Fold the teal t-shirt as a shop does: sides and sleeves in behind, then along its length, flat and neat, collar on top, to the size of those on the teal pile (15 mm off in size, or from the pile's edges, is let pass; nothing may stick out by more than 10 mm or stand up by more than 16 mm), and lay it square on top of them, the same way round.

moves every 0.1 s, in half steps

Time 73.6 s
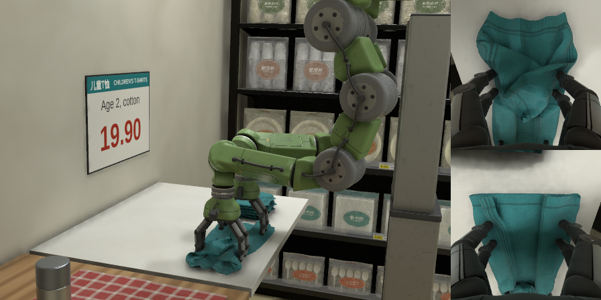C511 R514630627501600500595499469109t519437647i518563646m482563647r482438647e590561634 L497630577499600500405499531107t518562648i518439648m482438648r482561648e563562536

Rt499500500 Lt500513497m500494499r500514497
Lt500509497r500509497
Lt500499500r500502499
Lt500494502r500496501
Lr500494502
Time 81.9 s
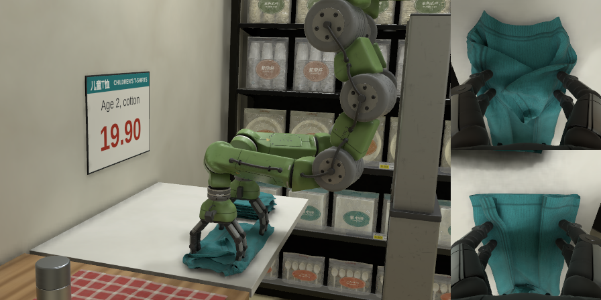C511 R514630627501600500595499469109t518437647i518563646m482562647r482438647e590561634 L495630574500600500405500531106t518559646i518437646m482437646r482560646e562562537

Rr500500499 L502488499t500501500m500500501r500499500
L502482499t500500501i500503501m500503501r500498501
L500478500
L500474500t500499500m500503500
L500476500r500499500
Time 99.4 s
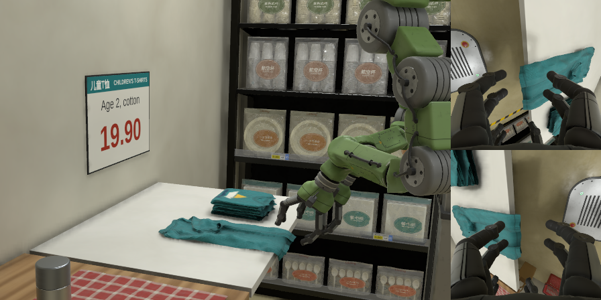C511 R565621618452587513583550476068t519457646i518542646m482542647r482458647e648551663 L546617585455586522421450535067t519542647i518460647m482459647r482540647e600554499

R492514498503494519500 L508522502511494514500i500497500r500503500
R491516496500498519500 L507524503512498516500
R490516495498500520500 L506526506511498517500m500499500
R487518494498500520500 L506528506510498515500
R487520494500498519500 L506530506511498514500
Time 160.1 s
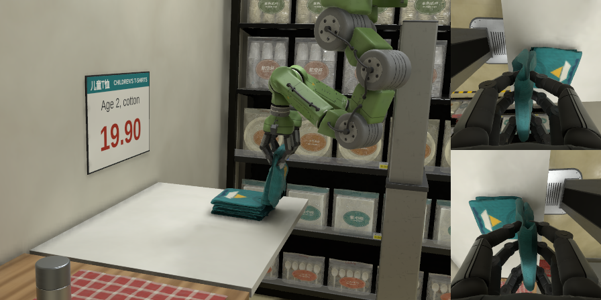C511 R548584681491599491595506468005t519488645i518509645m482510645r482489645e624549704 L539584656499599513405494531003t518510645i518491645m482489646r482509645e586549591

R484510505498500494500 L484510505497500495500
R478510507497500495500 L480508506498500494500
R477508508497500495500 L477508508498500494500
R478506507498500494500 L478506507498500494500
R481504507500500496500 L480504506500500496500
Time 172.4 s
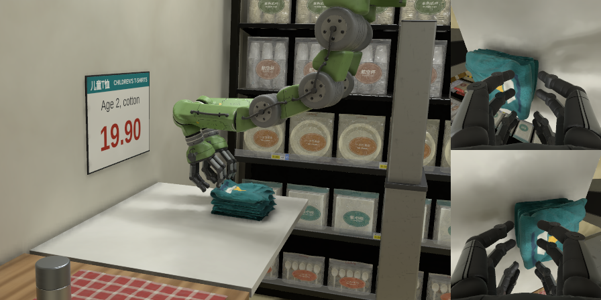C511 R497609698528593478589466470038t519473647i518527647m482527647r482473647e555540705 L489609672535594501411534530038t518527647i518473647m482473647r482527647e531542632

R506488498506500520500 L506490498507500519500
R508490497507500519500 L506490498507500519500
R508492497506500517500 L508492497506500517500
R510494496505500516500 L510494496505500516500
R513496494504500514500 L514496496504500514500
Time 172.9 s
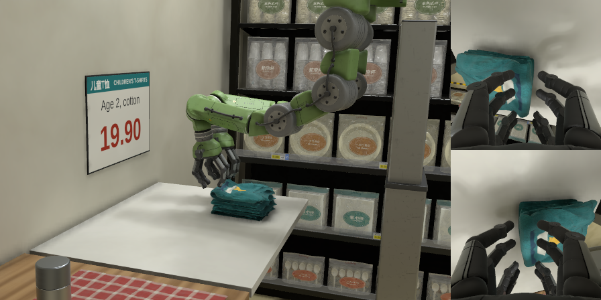C511 R499607698512598483594483469038t519473647i518527647m482527647r482473647e567546703 L490607672520598506407517531038t518527647i518473647m482473647r482527647e542547627

R519496493504500514500 L520496494504500514500
R523494492504500514500 L523494492504500514500
R526496493504500514500 L527496490504500514500
R526496493504500514500 L525496491504500514500
R523498492504500510500 L523498492504500510500
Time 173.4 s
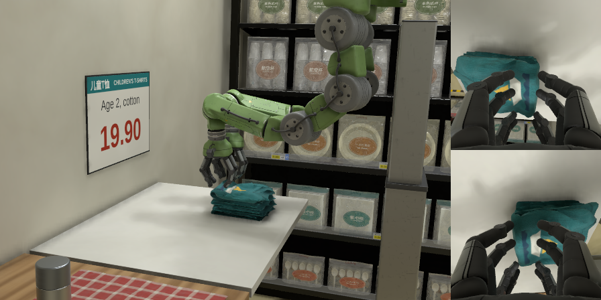C511 R504606696499599487595497468038t519473647i518527647m482527647r482473647e580551701 L495606670507599510405504531038t518527647i518473647m482473647r482527647e553552621

R519500493502500506500 L517502494502500506500
R516506495502500503500 L514506496500500504500
R512512497502500503500 L514510496
R510514496 L512512497501500502500
R508514497 L510514496
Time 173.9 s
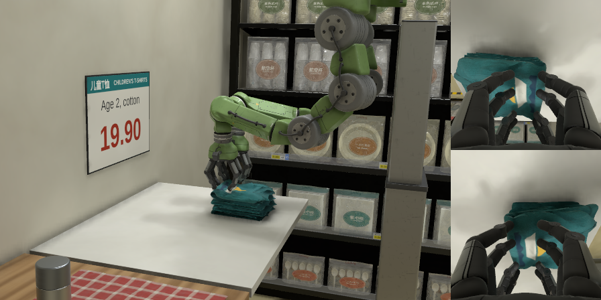C511 R507609695497599489595500468038t519473647i518527647m482527647r482473647e586553700 L498609669504599511405501531038t518527647i518473647m482473647r482527647e558554618

R505512497 L505514497501500502500
R503514498 L502514499
R502514499 L500514500
R500514500 L502514499
R501512502 L502514499
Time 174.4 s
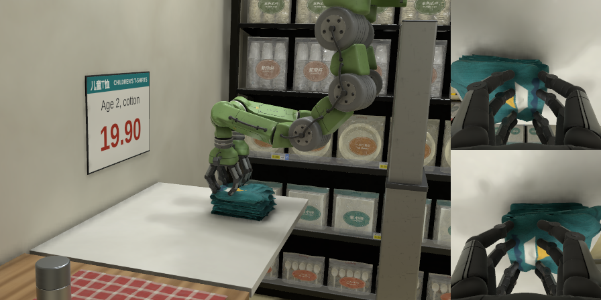C511 R507613695497599489595500468038t519473647i518527647m482527647r482473647e586554700 L499613669504599511405500532038t518527647i518473647m482473647r482527647e559556617

R503512501 L503512501
R504508500 L503508501
R502506499 L502504499
R502502499 L502502499
hold
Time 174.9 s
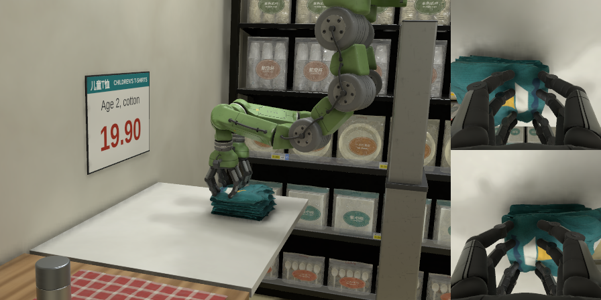C511 R507615695496599489595500468038t519473647i518527647m482527647r482473647e587555700 L499615669504599511405500531038t518527647i518473647m482473647r482527647e559556617

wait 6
R502500499
R500500500 L500500500
R500500500
hold
R502500499
hold
hold
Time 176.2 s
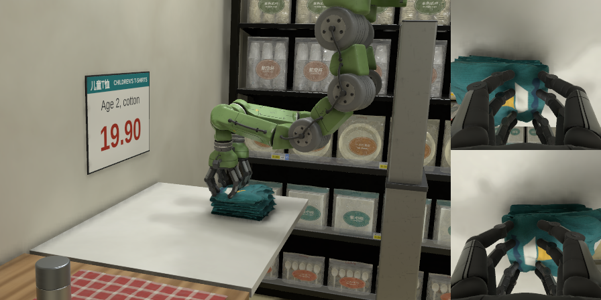C511 R507615695497599489595500468038t519473647i518527647m482527647r482473647e586555700 L499615669504599511405500531038t518527647i518473647m482473647r482527647e559556617

R502500499 L502500499
R502502499 L502502499
L502504499
R502502499
hold
hold
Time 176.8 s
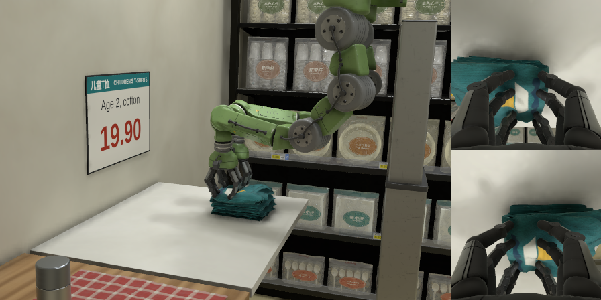C511 R507616695497599489595500468038t519473647i518527647m482527647r482473647e586555700 L499616669504599511405500531038t518527647i518473647m482473647r482527647e559556617

hold
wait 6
R503496501 L503496501
R503492501 L503492501
R502486499 L502486499
R502482499 L502482499
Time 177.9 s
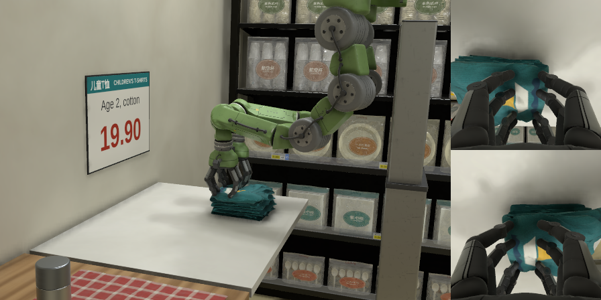C511 R507614695496599489595500468038t519473647i518527647m482527647r482473647e586554700 L499614669504599511405500531038t518527647i518473647m482473647r482527647e559556617

R502478499 L502478499
R502476499 L503478498
R506478498 L506478498
R510478496 L511478498
R518480495 L518480495
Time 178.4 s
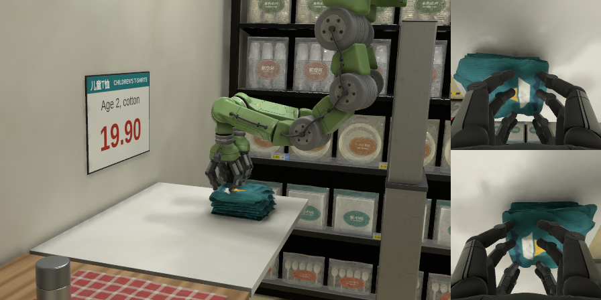C511 R508609694496599489595500468038t519473647i518527647m482527647r482473647e587553700 L500609669504599511405500531038t518527647i518473647m482473647r482527647e559555617

R528484492 L528482492
R532488491 L531490490
R534494490 L532494491
R534498490 L534498490
R534500490 L534500490
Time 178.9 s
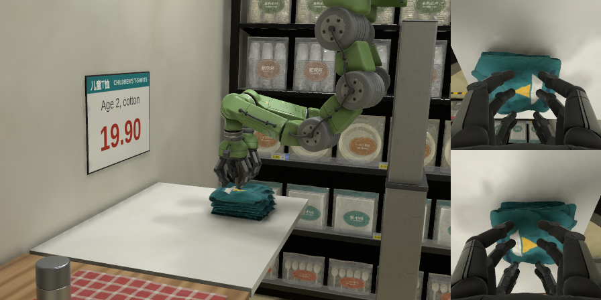C511 R516606692496599489595500468038t519473647i518527647m482527647r482473647e595553700 L507606667503599511405500531038t518527647i518473647m482473647r482527647e565555613

R534502490 L534502490
R536502489 L536500489
R534502490 L536502489
R531502490 L531502490
R523502492 L523502492
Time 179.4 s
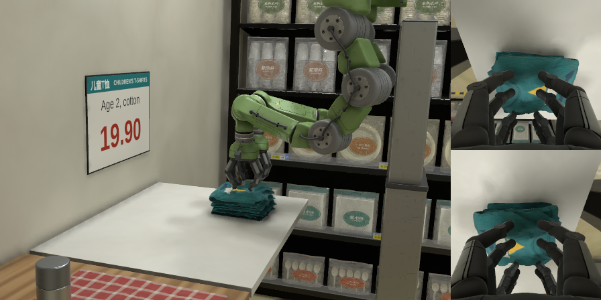C511 R523607690496599489595500468038t519473647i518527647m482527647r482473647e603554700 L515607664503599511405500531038t518527647i518473647m482473647r482527647e572556608

R517502496 L516500495
R509500499 L511502498
L504500500
hold
hold
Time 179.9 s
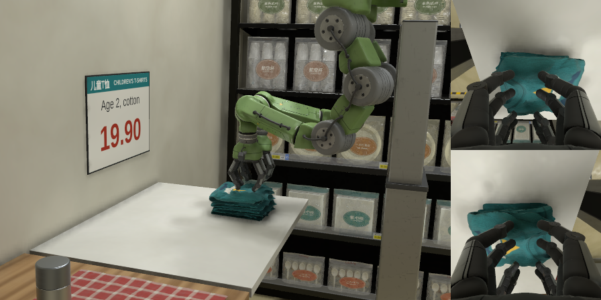C511 R526607689496599489595500468038t519473647i518527647m482527647r482473647e605554700 L518607664504599511405500531038t518527647i518473647m482473647r482527647e573556607

R503500501 L503500501
R504500502 L503500505
R506502506 L505502508
R505502508 L506502510
R505504508 L505504508
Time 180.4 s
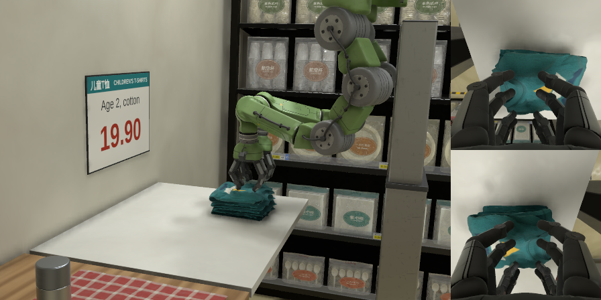C511 R527608691496599489595500468038t519473647i518527647m482527647r482473647e606554700 L519608665504599511405500532038t518527647i518473647m482473647r482527647e573556607

R504504507 L504506507
R505506504 L505506504
R503506501 L503506501
R502508499 L502506499
R502508499 L502508499
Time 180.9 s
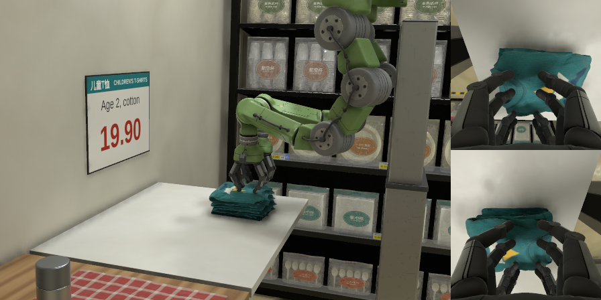C511 R527610691497599489595500468038t519473647i518527647m482527647r482473647e606555700 L519610666504599511405500531038t518527647i518473647m482473647r482527647e573557607

R502510499 L502510499
R502510499 L502510499
R502510499 L502510499
R503512501 L502512499
R503512501 L502512499
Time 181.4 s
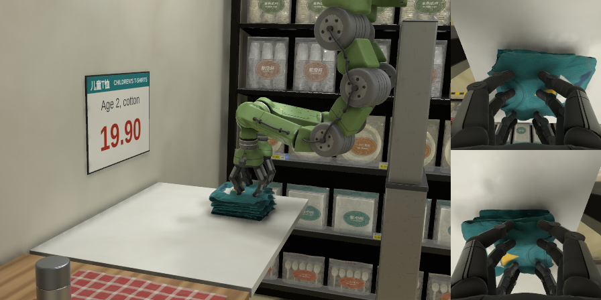C511 R527613692497599489595500468038t519473647i518527647m482527647r482473647e606555700 L519613666504599511405500531038t518527647i518473647m482473647r482527647e573557607

R502512499 L502512499
R500510500 L502510499
R502506499 L503508501
R502502499
hold
L502498499
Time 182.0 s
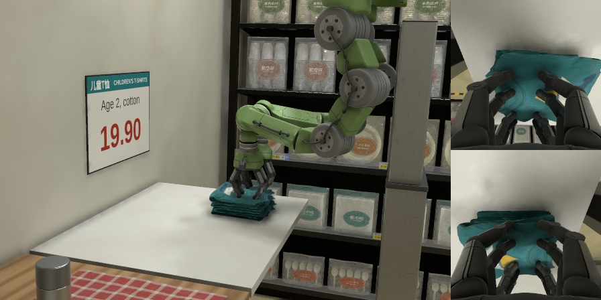C511 R527615692497599489595500468038t519473647i518527647m482527647r482473647e606556700 L519615666504599511405500531038t518527647i518473647m482473647r482527647e573558607

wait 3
R502502499 L502502499
L502504499
R502504499 L502504499
R502504499 L502504499
R502504499 L502504499
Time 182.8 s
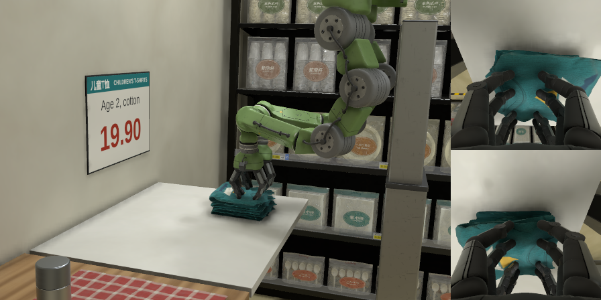C511 R527616691497599489595500468038t519473647i518527647m482527647r482473647e607556700 L519616666504599511405500531038t518527647i518474647m482473647r482527647e573558607

R500504500 L502504499i500499500
hold
R503502501
hold
hold
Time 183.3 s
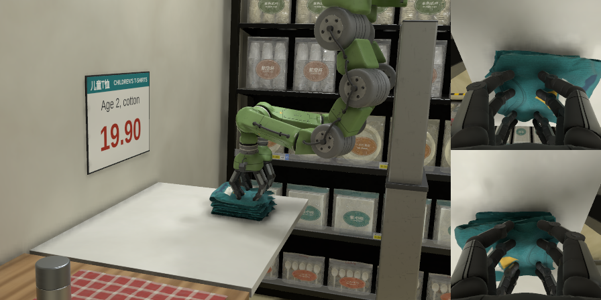C511 R527616692497599489595500468038t519473647i518527647m482527647r482473647e606556700 L519616666504599511405500531038t518527647i518473647m482473647r482527647e573558607

hold
Rr500499500
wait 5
R502496499 L500498500
R502494499 L500494500
R502490499 L502490499
R502486499 L502488499
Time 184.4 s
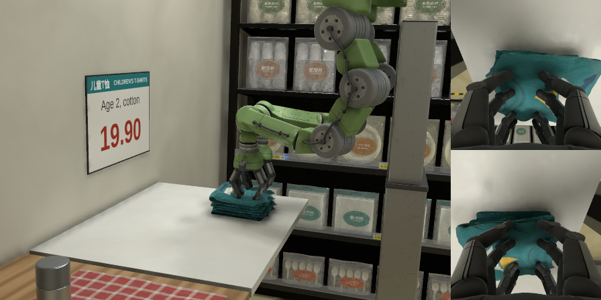C511 R528615692497599489595500468038t519473647i518527647m482527647r482473647e607556700 L519615666504599511405500531038t518527647i518473647m482473647r482527647e573558607

R502484499 L502486499
R502484499 L502482499
R500484500 L503482501
R500482500 L502484499e498490501
R502482499 L502484499e498490501
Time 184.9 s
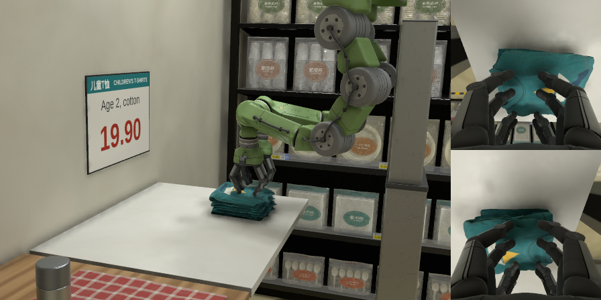C511 R527611692496599489595500468038t519473647i518527647m482527647r482473647e606555700 L519611666504599511405500531038t518527647i518473647m482473647r482527647e573557607

R501484497e500500500 L502484499e500492500
R501486494 L502486496
R500484493 L500484493
R498484489 L498482489
R497484488 L497484488
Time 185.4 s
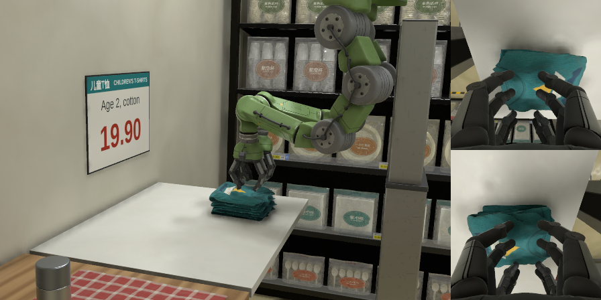C511 R527607690496599489595500468038t519473647i518527647m482527647r482473647e606554700 L518607664504599511405500531038t518527647i518473647m482473647r482527647e573555607

R496486486 L498488485
R499488487 L496488486
R500492488 L498490489
R499494491 L500494493
hold
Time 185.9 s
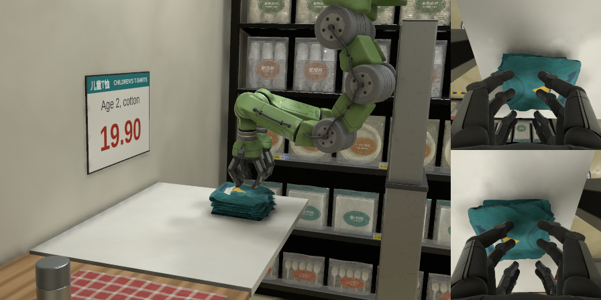C511 R526605687497599489595500468038t519473647i518527647m482527647r482473647e604554700 L518605662504599512405500531038t518527647i518473647m482473647r482527647e574554606

L501498497
hold
hold
R500500500 L502496499m500499500r500501500
R498502501 L502494499t500502500i500498500m500498500r500502500
R496504500 L502490496
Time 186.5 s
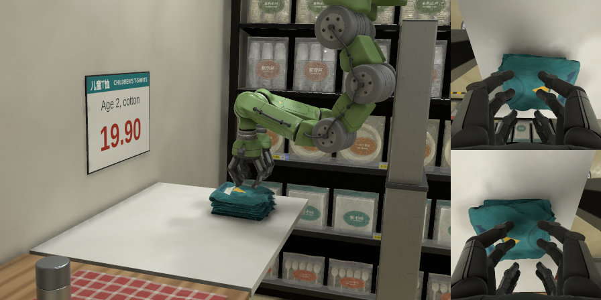C511 R525605687497599489595500468038t519473647i518527647m482527647r482473647e604554700 L517604662504599511405500531039t518527647i518473647m482473647r482527647e574554606

R494504502 L501488494t500502500i500498500m500498500r500502500
R490506504 L500486493t500502500i500497500m500497500r500503500
R489510502 L501482490t500502500i500498500
R491510501 L500478486t500504500i500496500m500496500r500504500
R494510502 L500478481t500502500i500498500m500498500r500502500
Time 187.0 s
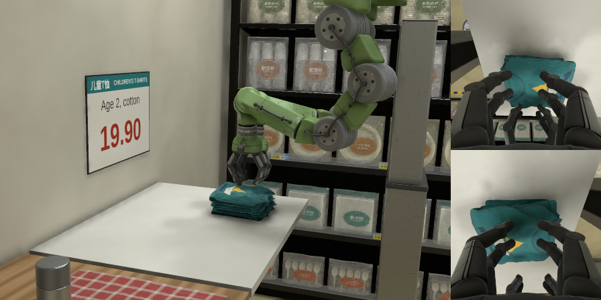C511 R523607688497599489595499468038t519473647i518527647m482527647r482473647e601554699 L517600659504599511405500531046t518531647i518469647m482469647r482531647e574553606

R497510502 L499478479t500505500i500495500m500495500r500505500
R500512500 L501478476t500502500i500498500m500498500r500502500
R502512499 L501478476t500507500i500493500m500493500r500507500
R500512500 L501480476t500502500i500498500m500498500r500502500
R500512500 L499480472496500500500t500507500i500493500m500493500r500507500
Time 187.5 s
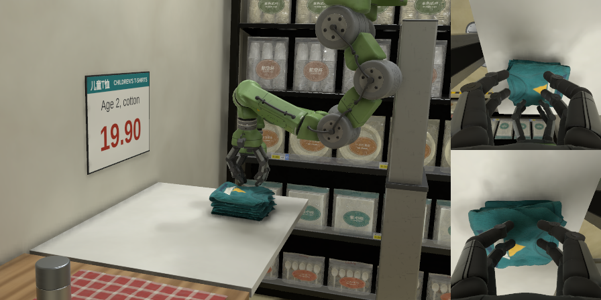C511 R522610688497599489595500468038t519473647i518527647m482527647r482473647e601555699 L517594653504599512405500531058t518537647i518463647m482464647r482537647e576550604

R500512500 L500480469t500502500i500498500m500498500r500502500
R502512499 L501480464496500500500t500507500i500492500m500492500r500508500
R502512499 L501480461497500502500t500502500i500497500m500497500r500503500
R503512501 L499480458495500503500t500507500i500493500m500492500r500507500
R503512501 L500480455494500502500t500502500i500498500m500497500r500502500
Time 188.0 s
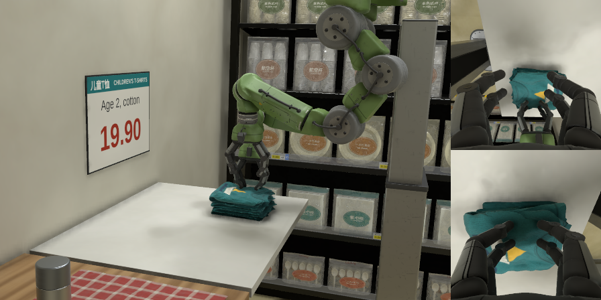C511 R522614688497599489595500468038t519473647i518527647m482527647r482473647e601556699 L516589644502600508405499531070t518543647i518457647m482457647r482543647e580547603

R503508501 L502482451t500507500i500493500m500492500r500508500
R502504499 L500482448496500500500t500502500i500497500m500497500r500503500
L501482445494500502500t500507500i500492500m500493500r500508500
L501482442t500502500i500497500m500498500r500503500
L501482438496500500500t500507500i500492500m500493500r500508500
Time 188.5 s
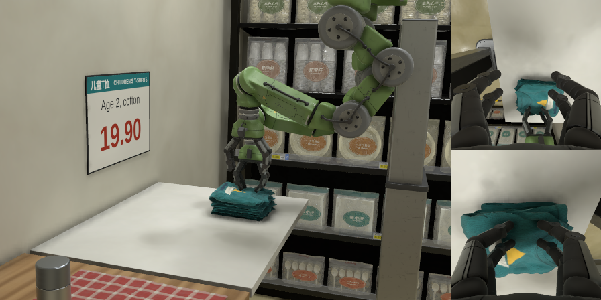C511 R522615688497599489595500468038t519473647i518527647m482527647r482473647e601557699 L516585631502600505405500531083t518550647i518451647m482450647r482550647e585542602

L499484439494500502500t500502500i500498500m500498500r500502500
L501488457t500507500i500493500m500493500r500507500
Lt500510500i500490500m500489500r500510500
Lt500515500i500484500m500484500r500515500
Lt500514499i500487499m500487499r500513499
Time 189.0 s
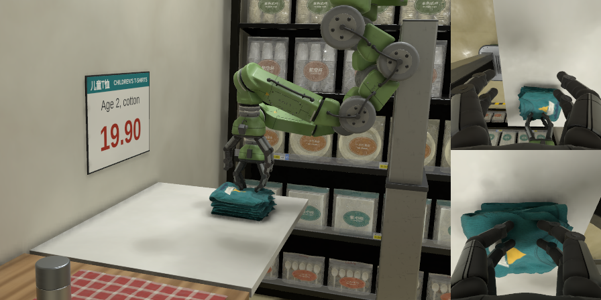C511 R522615688497599489595500468038t519473647i518527647m482527647r482473647e601557699 L515582620501600502405500531109t518563647i518438647m482437647r482562647e587540603

Lm500492499
Li500497500
Lt501500500
L502500499
Lt500499500
R500498500
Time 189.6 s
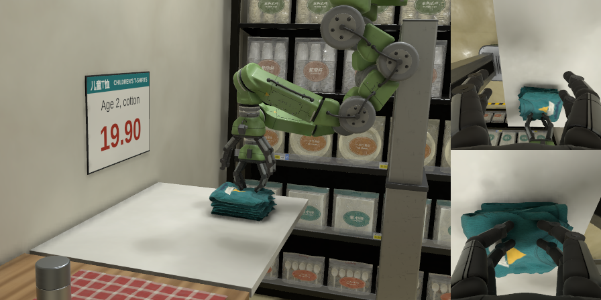C511 R522615688497599489595500468038t519473647i518527647m482527647r482473647e601557699 L515582620501600502405500531125t519570646i518429647m482430647r482570646e587540603

R500494500
R503490501
R503488501
R503486501
R501484502
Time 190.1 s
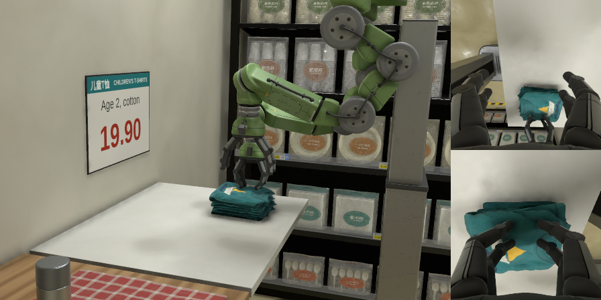C511 R522613688496599489595500468038t519473647i518527647m482527647r482473647e601556699 L515582620501600502405500531125t518570646i518429647m482430647r482570646e587540603

R503484501
R503482501
R504484502
R506486506
R512488511
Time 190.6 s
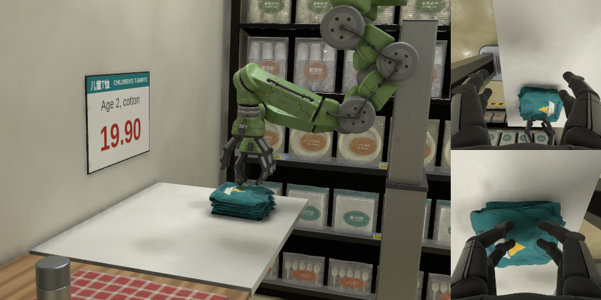C511 R522609689496599489595500468038t519473647i518527647m482527647r482473647e601555700 L515582620501600502405500531125t518570646i518429647m482430647r482570646e587540603

R518490517
R521492522
R525496524
R524498527
R525502529
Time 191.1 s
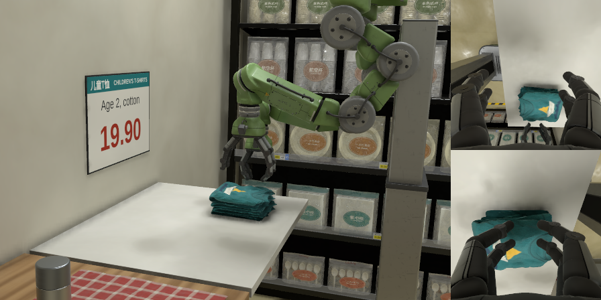C511 R528607695496599489595500468038t519473647i518527647m482527647r482473647e606554700 L515582620501600502405500531125t518570646i518429647m482430647r482570646e587540603

R526506531
R526508531
R525510529
R521512525
R516516518
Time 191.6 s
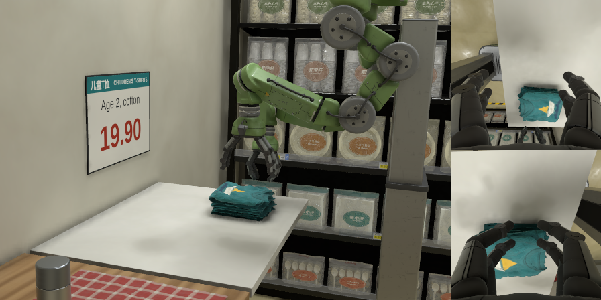C511 R534610702496599488595500468038t519473647i518527647m482527647r482473647e612554699 L515582620501600502405500531125t518570646i518429647m482430647r482570646e587540603

R512516511
R509518506
R507522503
R504524502
R501522502
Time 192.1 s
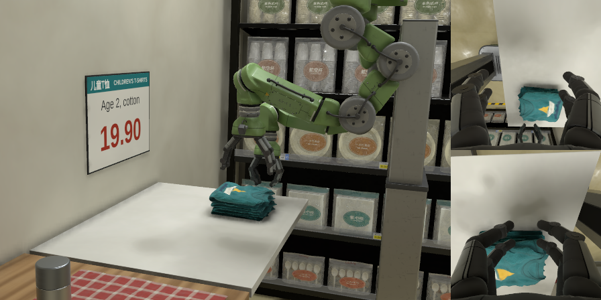C511 R536615704497599489595500468038t519473647i518527647m482527647r482473647e614555698 L515582620501600502405500531125t518570646i518429647m482430647r482570646e587540603

R500520500
R502516499
R502514499
R500510500
R500508500
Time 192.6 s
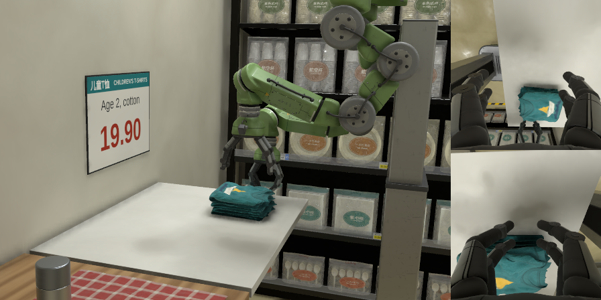C511 R536619704496599489595500468038t519473647i518527647m482527647r482473647e614556698 L515582620501600502405500531125t518570646i518429647m482430647r482570646e587540603

R503506501
hold
hold
hold
R501500497
hold
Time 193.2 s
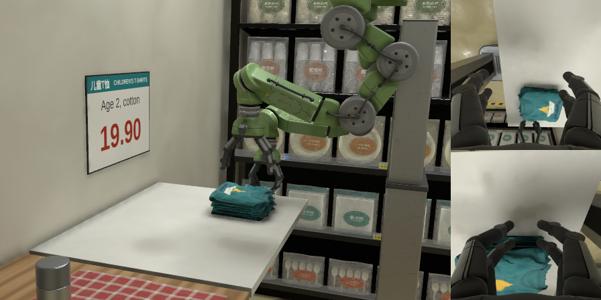C511 R536620704496599489595500468038t519473647i518527647m482527647r482473647e614556698 L515582620501600502405500531125t518570646i518429647m482430647r482570646e587540603

R500500496
R498498494
R498498494
R498500494
R500500493
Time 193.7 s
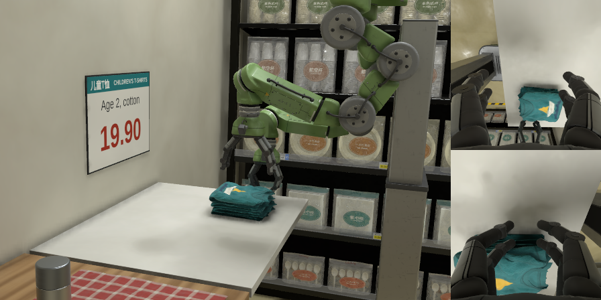C511 R535620703497599489595500468038t519473647i518527647m482527647r482473647e614557698 L515582620501600502405500531125t518570646i518429647m482430647r482570646e587540603

R500500493
R498498494
R498498494
R498498494
R498500494
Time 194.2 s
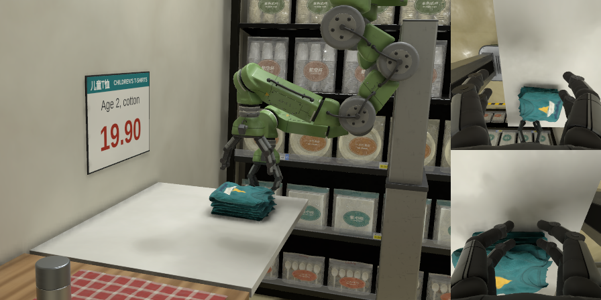C511 R535620701496599489595500468038t519473647i518527647m482527647r482473647e613557699 L515582620501600502405500531125t518570646i518429647m482430647r482570646e587540603

R498500494
hold
hold
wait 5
R502498503
R504498507
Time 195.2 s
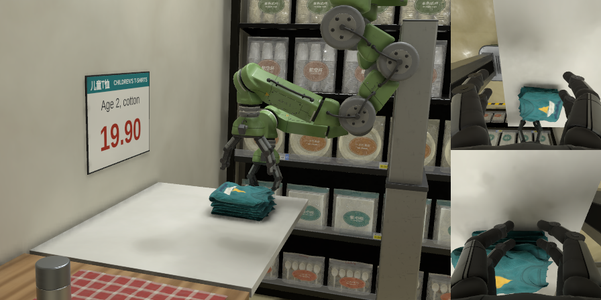C511 R535620701496599489595500468038t519473647i518527647m482527647r482473647e613557699 L515582620501600502405500531125t518570646i518429647m482430647r482570646e587540603

R505498511
R505498511
R505498511
R506498510
R506498510
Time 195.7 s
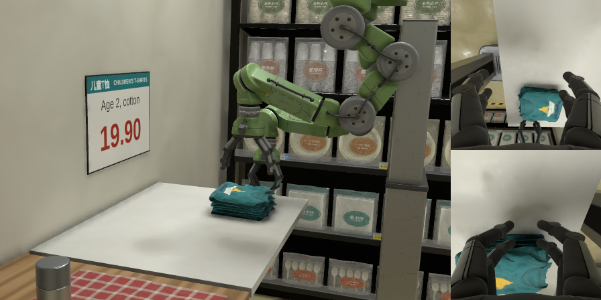C511 R536620704496599489595500468038t519473647i518527647m482527647r482473647e614556698 L515582620501600502405500531125t518570646i518429647m482430647r482570646e587540603

R504498510
R504498510
R504498510
hold
R501498502
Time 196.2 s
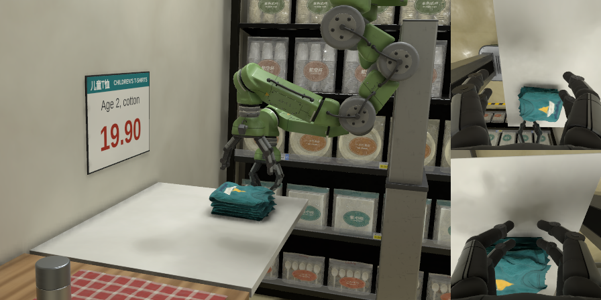C511 R536619706496599489595500468038t519473647i518527647m482527647r482473647e614556698 L515582620501600502405500531125t518570646i518429647m482430647r482570646e587540603

hold
hold
R503498501t500499500i500501500m500501500
R501494502t500498500i500502500m500502500r500498500
R502492503
R502490503t500498500i500503500m500502500r500498500
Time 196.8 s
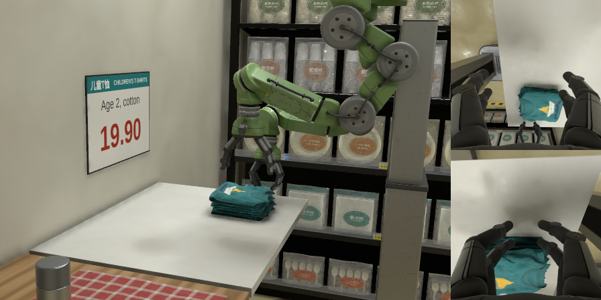C511 R537618706496599489595500468041t519471647i518528647m482528647r482471647e614556698 L515582620501600502405500531125t518570646i518429647m482430647r482570646e587540603

R502486503t500497500i500503500m500503500r500497500
R503484505
R504482507t500496500i500504500m500504500r500496500
R504478507t500498500i500502500r500498500
R503476508t500495500i500505500m500505500r500495500
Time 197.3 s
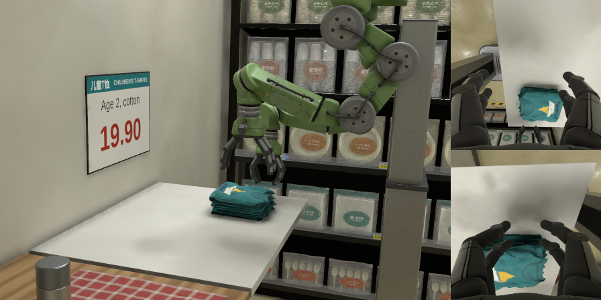C511 R537613708496599489595500468049t519467647i518532647m482532647r482468647e614555698 L515582620501600502405500531125t518570646i518429647m482430647r482570646e587540603

R503478508t500498500i500502500m500502500r500498500
R503478508t500494500i500506500m500506500r500494500
R504476507t500498500i500503500m500502500r500498500
R505474508t500493500i500508500m500507500r500493500
R504474507t500498500i500503500m500502500r500497500
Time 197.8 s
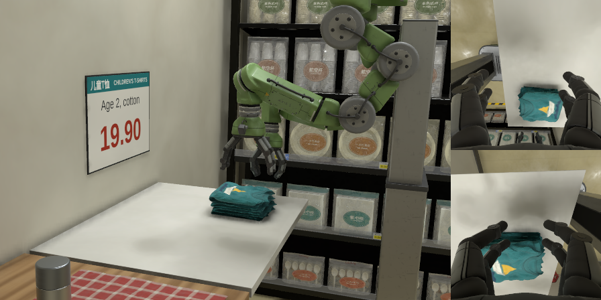C511 R538607710496599489595500468062t519461647i518539647m482538647r482462647e614553697 L515582620501600502405500531125t518570646i518429647m482430647r482570646e587540603

R504476510t500493500i500507500m500507500r500492500
R504476510502500499500t500498500i500502500m500503500r500497500
R504474510504500500500t500493500i500507500m500508500r500493500
R505474508t500498500i500502500m500503500r500498500
R505474508502500499500t500493500i500508500m500508500r500493500
